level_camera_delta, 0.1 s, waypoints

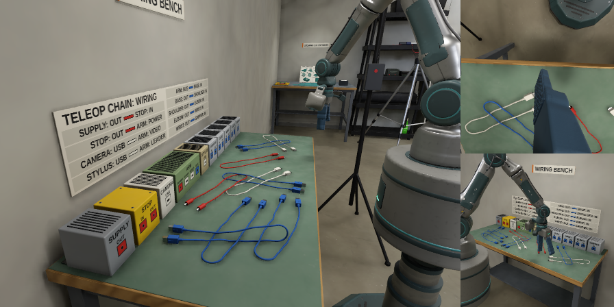R 400 293 1166, 0 100 0, -49 0 -87, 90. Base. Camera 1239, 0 34 94, 100 0 0

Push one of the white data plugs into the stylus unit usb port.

R500519500500500500500
